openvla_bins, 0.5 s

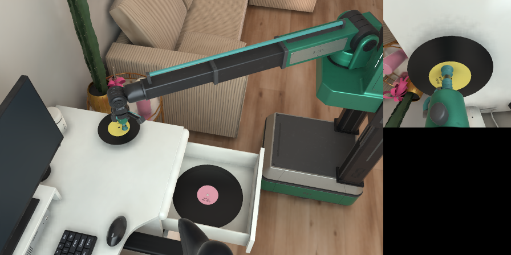R -275 4 1466, 0 60 80, -21 78 -59, 0. Camera 1949, 0 -60 -80

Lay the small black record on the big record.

138 130 123 128 128 128 0
